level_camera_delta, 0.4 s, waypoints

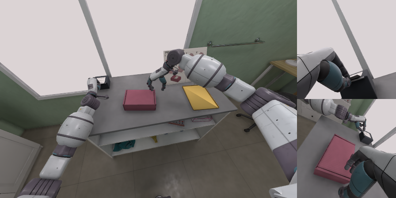R 65 500 542, 12 99 -2, -98 12 16, 57, tips 22 19 153, 30 97 154, 5 96 154. L -419 540 642, -15 62 77, 31 77 -56, 0, tips 22 -49 153, 25 -66 155, 9 -55 80. Base. Head -8 49. Camera 634, 0 75 66, 100 0 0

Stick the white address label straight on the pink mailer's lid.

R498499499500500500499t500500500i500500500m500500500 L500461500503500501500t500497499i501505498m500499500 B500500500
